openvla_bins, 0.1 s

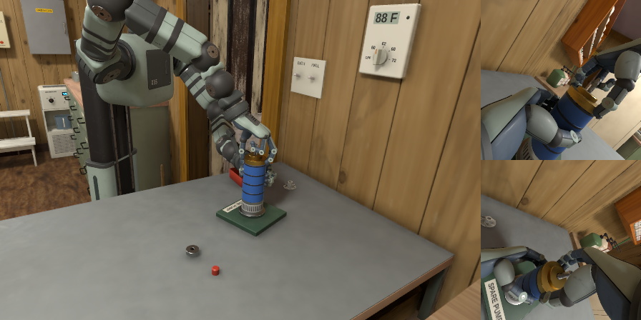R 40 -6 815, -5 93 37, 96 15 -25, 52, tips 13 5 105, 20 70 106, 5 70 105, -8 34 55. L 38 40 838, -19 38 -90, -98 -10 16, 52, tips 13 -7 104, 18 -71 106, 3 -71 105, -11 -70 102. Base. Camera 470, 4 -93 -37

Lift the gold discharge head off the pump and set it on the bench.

128 128 128 128 128 128 104 128 135 126 128 124 127 128 123 127 128 128 127 128 128 128 128 128 128 117 128 128 128 128 127 128 128 128 128 128 128 128 128 128 128
